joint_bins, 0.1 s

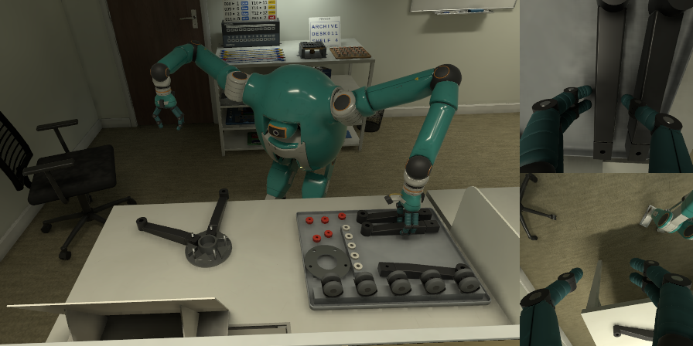R joints 115 138 -85 130 108 -88 -94, 284 -472 192, 1 0 -100, -35 94 0, 67, tips 0 -43 145, 12 41 147, -12 42 147. L joints 73 129 -88 122 -78 46 -142, 283 527 36, 1 0 -100, -86 -51 -1, 42, tips 0 30 146, 12 -28 147, -12 -29 147. Torso joints 376. Base. Camera 1280 563 872, -71 -42 -56, -49 87 -3

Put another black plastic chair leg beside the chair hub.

128 128 128 128 128 128 128 136 128 128 128 128 128 128 128 128 128 127 127 128 128 127 127 129 84 128 128 128 128 128 128 128 128 128 128 128 128 128
